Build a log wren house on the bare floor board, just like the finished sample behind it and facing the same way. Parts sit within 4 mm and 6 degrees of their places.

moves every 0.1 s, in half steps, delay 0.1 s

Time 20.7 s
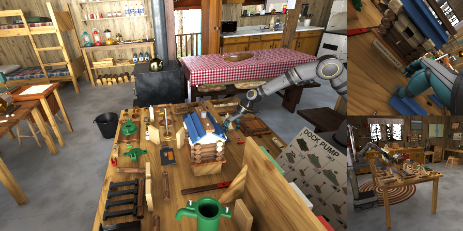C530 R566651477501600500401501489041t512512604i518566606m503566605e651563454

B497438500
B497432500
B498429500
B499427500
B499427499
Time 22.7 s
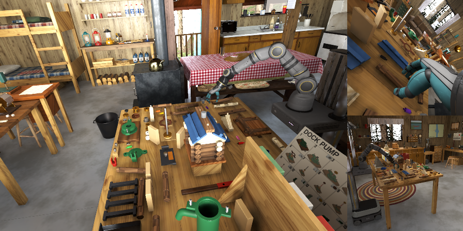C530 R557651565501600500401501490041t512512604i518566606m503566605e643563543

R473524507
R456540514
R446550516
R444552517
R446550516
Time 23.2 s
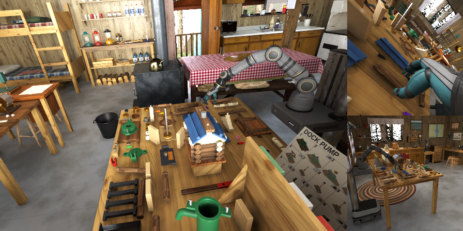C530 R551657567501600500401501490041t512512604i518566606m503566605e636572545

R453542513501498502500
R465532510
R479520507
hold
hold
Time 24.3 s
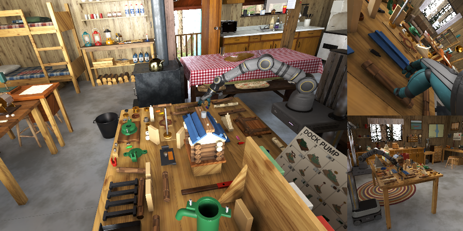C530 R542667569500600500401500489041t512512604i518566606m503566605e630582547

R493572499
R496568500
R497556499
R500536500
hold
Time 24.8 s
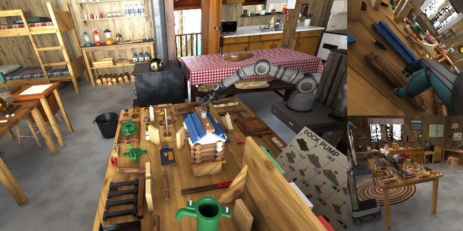C530 R542679569500600499401500488041t512512604i518566606m503566605e628591549

hold
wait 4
R500498500
R503496501
hold
hold
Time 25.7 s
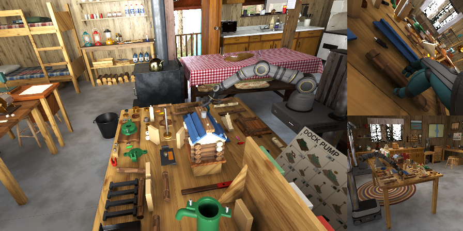C530 R542680569500600499401500488041t512512604i518566606m503566605e628591550

hold
hold
Rt500505500i500494500m500495500
hold
Rt500505500i500494500m500495500
Rt500504500i500494500m500495500
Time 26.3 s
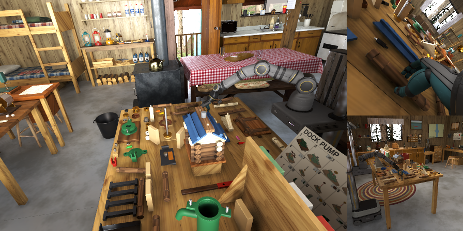C530 R542680569500600499401500488031t512517604i518560606m503561605e628591550

Rt500504500i500494500m500495500
Rt500504500i500494500m500495500
Rt500504500i500493500m500495500
Rt500499500i500499499m500495500
Rt501503500i499496499m500499500
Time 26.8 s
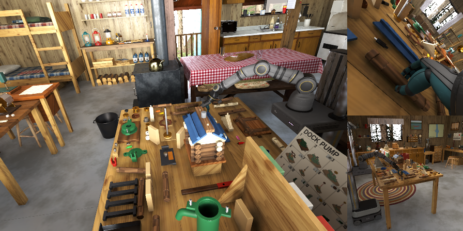C530 R542680569500600499401500488024t512518605i518555606m503555606e628591550

Rt501510498i499493498m500499499
Rt502517496i499490497m500498498
Rt501518495i500489497m500496498
R500490500i500488496m500495498
R500468500
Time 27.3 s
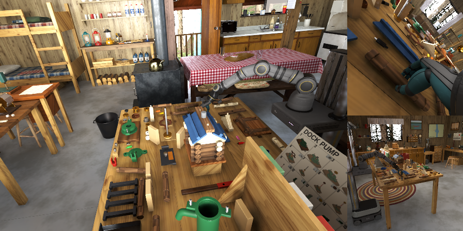C530 R542680569500600499401500488022t512520604i518554606m503555605e628590550

R501442502
R503414503
R517398515
R542392532
R572404557
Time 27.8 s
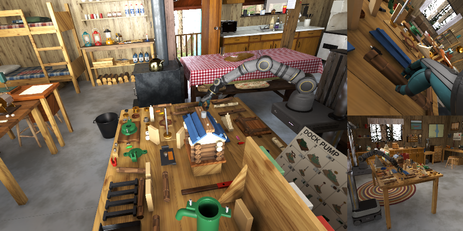C530 R544664571500600500401500488022t512520604i519554606m503555605e632580548

R601434579
R620462595
R630484603e571454544
R634494606500498500500e568466543
R636498607
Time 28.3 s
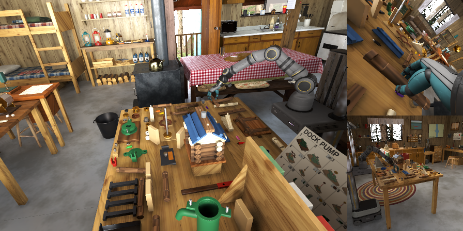C530 R569656590500600500401499488022t512520604i519554606m503555605e646568556

R636500607
R636500607t503517496
R636500606
R635500604
R629500600
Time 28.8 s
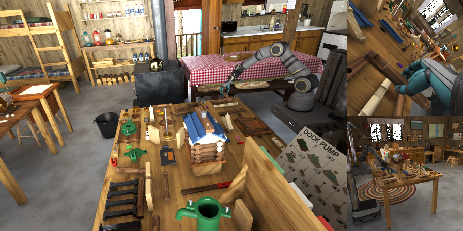C530 R595656611499600500401499487022t512520605i519554606m503555605e658566564

R619500593501500497500
R604500582
R588498569
R567500552
R542500532500500500500
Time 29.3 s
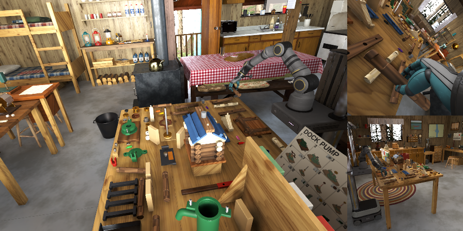C530 R613656625500600500401500487022t512520605i519554606m503555605e665568570

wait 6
R497498499
hold
hold
B500502500
B500508500
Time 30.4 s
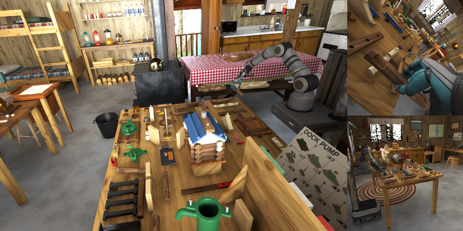C530 R616656627500600500401500487022t512520605i519554606m503555605e666569571

B500518500
B500529500
B500539500
B500548500
B501556501
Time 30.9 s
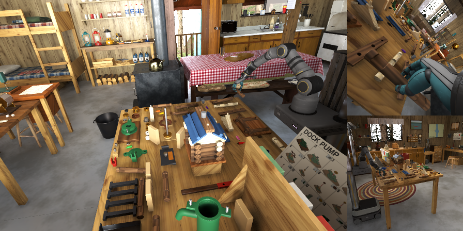C530 R618656615500600500401500487022t512520605i519554606m503555605e668569555

B501564501
R485498480 B501568500
B500571500
B500572500
B500572500
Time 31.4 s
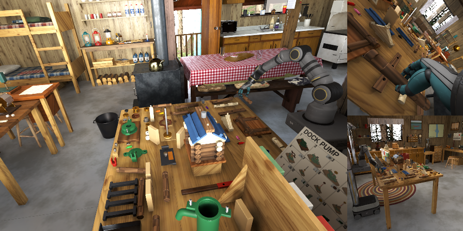C530 R621656581500600500401500487022t512520605i519554606m503555605e671568520

B500570500
B500568500
B500564500
B500558500
B500550500
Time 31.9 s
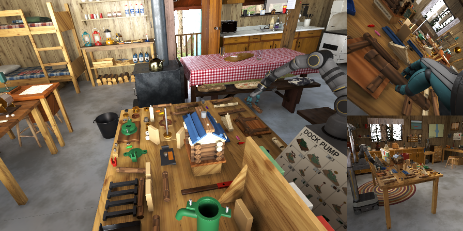C530 R625656543500600500401500487022t512520605i519554606m503555605e675568487

B501541500
B501532500
B500522500
B500511499
hold
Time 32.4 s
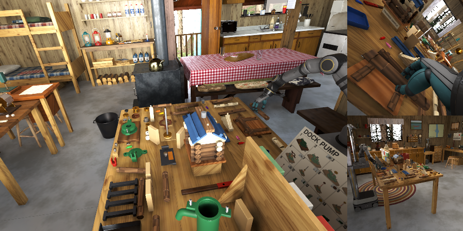C530 R628655529500600500401500487022t512520605i519554606m503555605e678568472

hold
hold
hold
hold
hold
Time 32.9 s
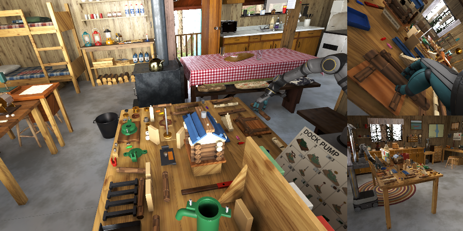C530 R627656529500600500401500487022t512520605i519554606m503555605e678568472

R499520492500502500500
R499538487
R500556485500504500500
R499564483500506500500
R498560486500506500500
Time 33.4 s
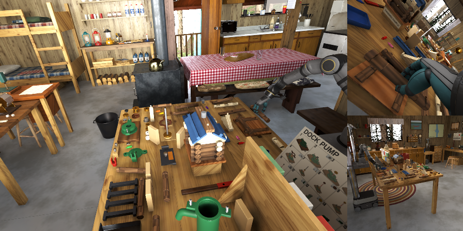C530 R627661528500600500401500488022t512520605i519554606m503555605e677570473

R498550486
R498532490
hold
hold
hold
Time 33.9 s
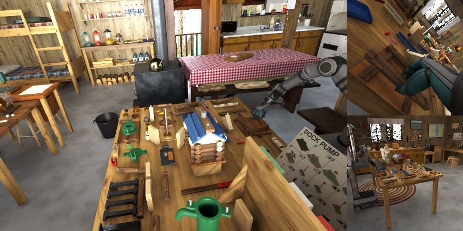C530 R627669526500600500400500490022t512520605i519554606m503555605e677572475

hold
hold
hold
R498502496
R498504496
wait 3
R499512498500502500500
R499520498
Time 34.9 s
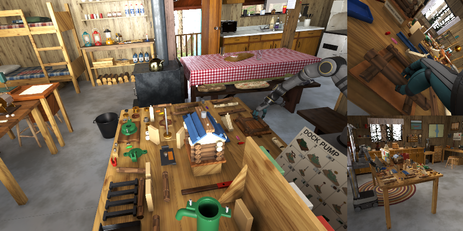C530 R627669526500600500400500490022t512520605i519554606m503555605e677572475

R499528498
R499528498
R499526498
R499524498
R499520498
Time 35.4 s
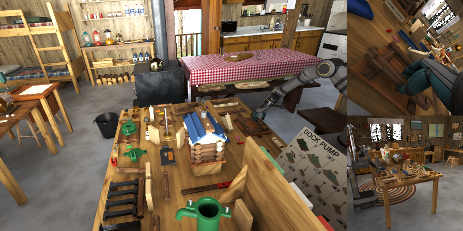C530 R627674527500600499400500491022t512520605i519554606m503555605e677575477

R499518498
R498514496
hold
R498506496
hold
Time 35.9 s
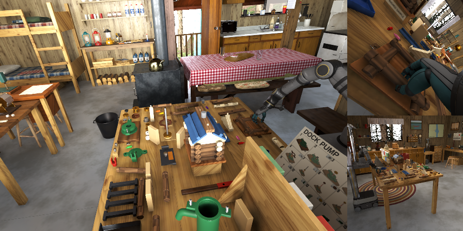C530 R628676527500600499400500491022t512520605i519554606m503555605e677576478

hold
R498502496
hold
hold
hold
R498502496
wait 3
Rm501496499
Rt501508499i499495499m500498500
Rt500499500i500501500m499500500
Rm499501500
Rt500499500i500502500m500502500
Rt500498500i500502500m500502500
Rt500497500i500503500m500503500
Rt500492500i500510500m500509500
Rt501494500
Rt501497500m501506500
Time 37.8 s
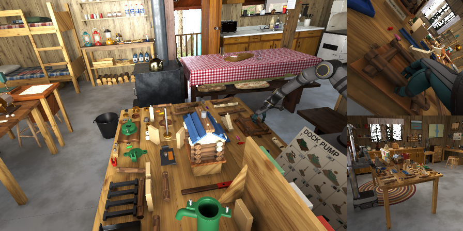C530 R628676527500600499400500491039t512512605i518564606m503564605e677576478

hold
hold
Rm500501500
R499490498
R499472498
R492448490
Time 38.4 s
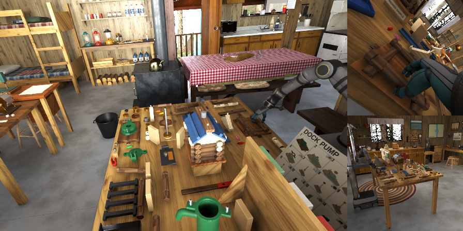C530 R628675527500600499400500491042t513512605i518566606m503567605e677575477

R478430479500502500500
R455420460500504500500
R434418441500506500500
R414422424500506500500
R401426414500508500500
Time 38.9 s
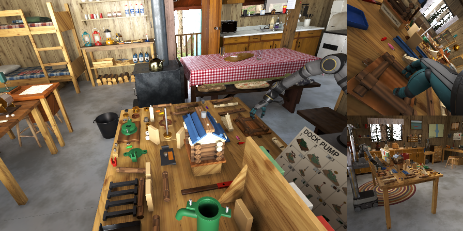C530 R619660520500600500400500494042t513512605i518566606m503567605e675565469

R400432412499508498500
R404436417
R417444426500506500500
R428454437500506500500
R447468453
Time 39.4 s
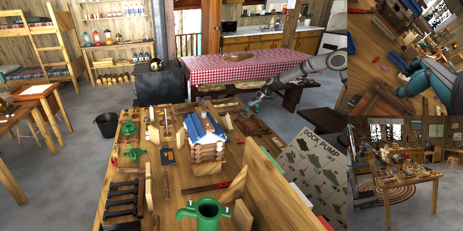C530 R602647505500600500400500499042t513512605i518566606m503567605e671559457

R468482470
hold
hold
hold
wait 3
B500497500
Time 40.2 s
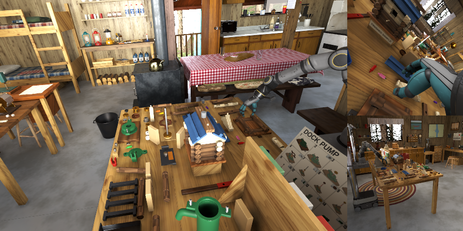C530 R598645501500600499400500500042t513512605i518566606m503567605e670558455

B499492500
B498487500
B496481500
B495475500
B494469500
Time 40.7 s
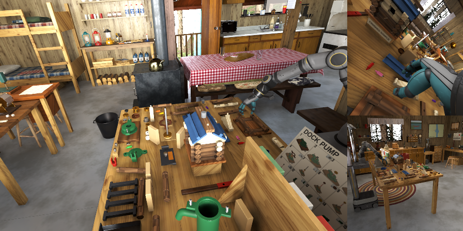C530 R598645510500600500400500500042t513512605i518566606m503567605e670558462

B493464500
B492460501
B492456501
B492452501
B492447500
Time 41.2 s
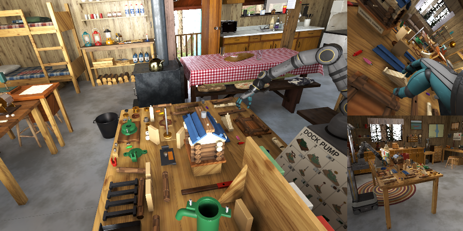C530 R599645529500600500400500499042t513512605i518566606m503567605e671558483

B491443500
B490440501
B490437501
B490434501
B489430500
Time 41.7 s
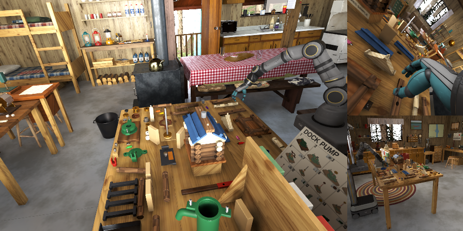C530 R600645560500600500400500499042t513512605i518566606m503567605e672558514

B488428500
B488426501
B488425501
B488424501
B488422501
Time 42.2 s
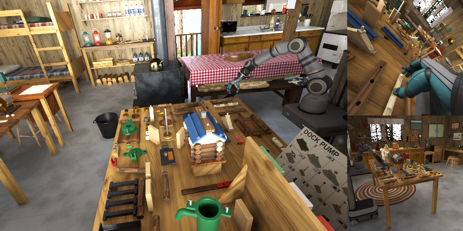C530 R599645597500600500400500499042t513512605i518566606m503567605e673558553

B487421501
B487421500
B487421500
B487422501
B487423501
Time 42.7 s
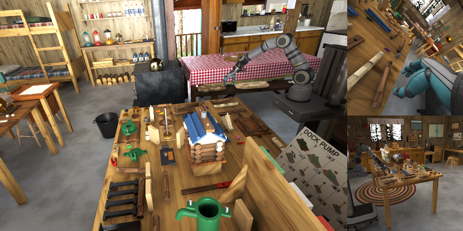C530 R601645639500600500400500499042t513512605i518566606m503567605e674558594

B488424500
B488426500
B489428501
B489431501
B489433501
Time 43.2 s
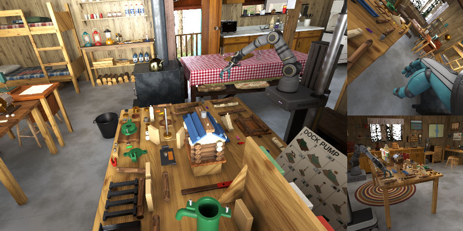C530 R602645676500600499400500499042t513512605i518566606m503567605e675558632

B489436500
B490440500
B491444500
B492447501
B493451501
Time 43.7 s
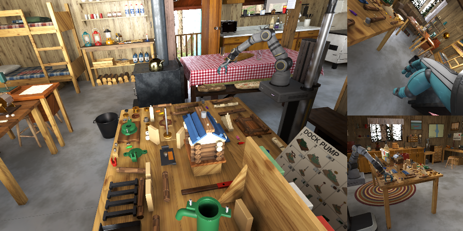C530 R603645707500600499400500498042t513512605i518566606m503567605e676558663

B493456501
B493461500
B494466500
B495470500
B496475500
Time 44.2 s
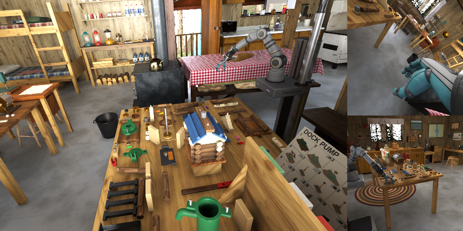C530 R603645727500600499400500498042t513512605i518566606m503567605e677558682

B497481500
B498487500
B499492500
B500496501
B500497505
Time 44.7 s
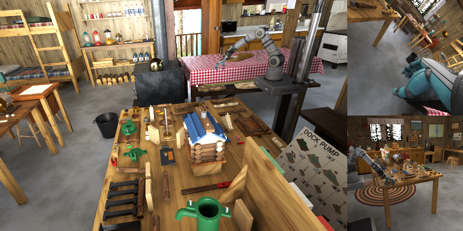C530 R603645733500600499400500498042t513512605i518566606m503567605e677558689

B500494511
B500488518
B500483525
B501479532
B501475539
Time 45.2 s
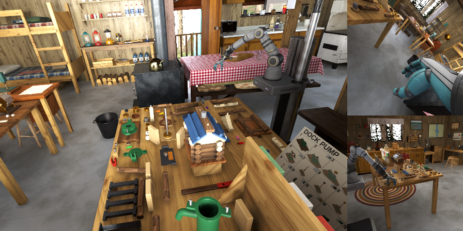C530 R597645731500600500400500491042t513512605i518566606m503567605e674558692

B501470545
B501466552
B502462558
B503459563
B503455568
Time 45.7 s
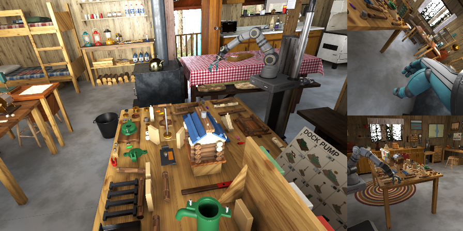C530 R580645723500600500405500470042t513512605i518566606m503567605e664558700

B503452572
B503450577
B504448580
B504446584
B504444586
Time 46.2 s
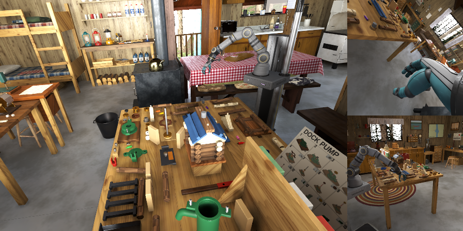C530 R561645707500600500417500445042t513512605i518566606m503567605e648558709

B505442588
B505441589
B505441590
B505441590
B505441590
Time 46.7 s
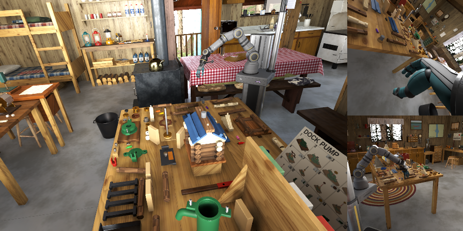C530 R545645684500600500438500421042t513512605i518566606m503567605e628558713

B505442589
B504443588
B504445585
B504446583
B504448579
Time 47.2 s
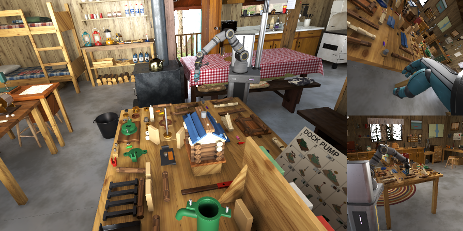C530 R538645659500600500465500406042t513512605i518566606m503567605e608558711

B504451576
B503454571
B503456567
B502460561
B502464556
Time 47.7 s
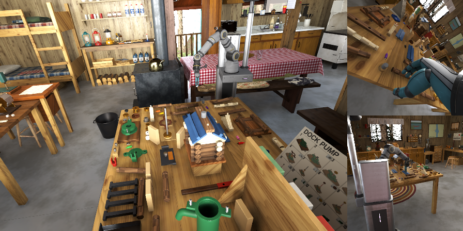C530 R537645639501600500486500401042t513512605i518566606m503567605e593558704

B501468550
B501471543
B501475537
B501480530
B500485523
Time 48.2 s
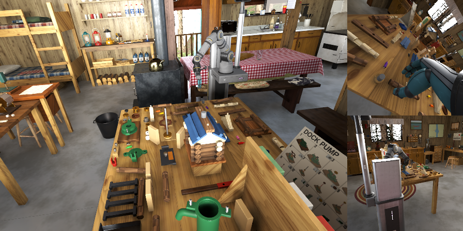C530 R539645626501600500501500400042t513512605i518566606m503567605e585558699

B500490516
B500494509
hold
B500496500
B500491499
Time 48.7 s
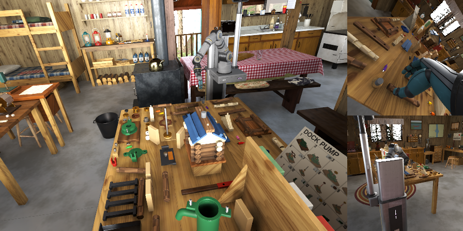C530 R540645623500600500504500400042t513512605i518566606m503567605e583558698

B500485499
B500481500
B500476500
B500471500
B500466499
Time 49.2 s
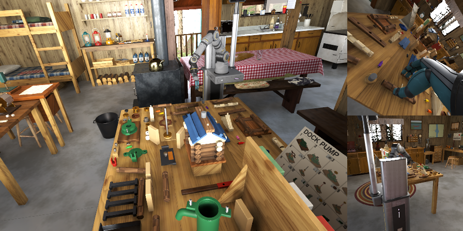C530 R530645622500600500504500400042t513512605i518566606m503567605e572558696

B500462499
B500457500
B500453500
B500449500
B500445499
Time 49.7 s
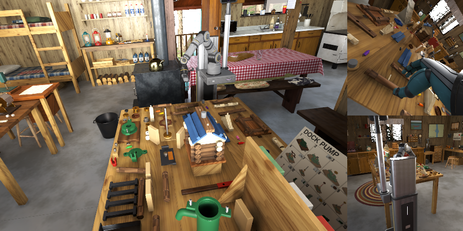C530 R507645618500600500504500400042t513512605i518566606m503567605e550558692

B500441499
B500438499
B500435500
B500432500
B500429499
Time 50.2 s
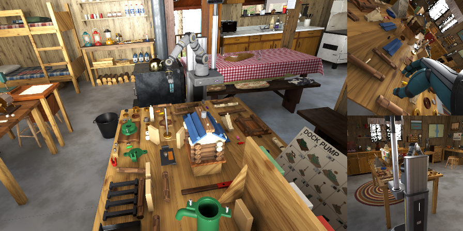C530 R476645613500600500503500400042t513512605i518566606m503567605e518558687

B500427499
B500425499
B500423500
B500422500
B500421499
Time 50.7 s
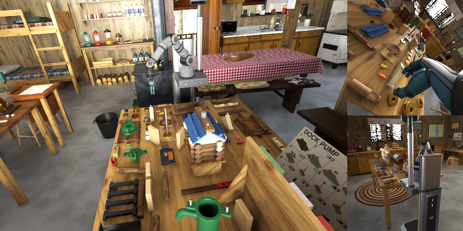C530 R437645608500600500503500400042t513512605i518566606m503567605e480558682

B500420499
B500420499
B500420499
B500420499
B500420500
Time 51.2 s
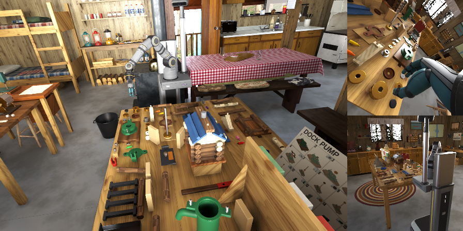C530 R392645601500600500503500400042t513512605i518566606m503567605e439558676

B500422500
B500423499
B500424499
B500426499
B500428499
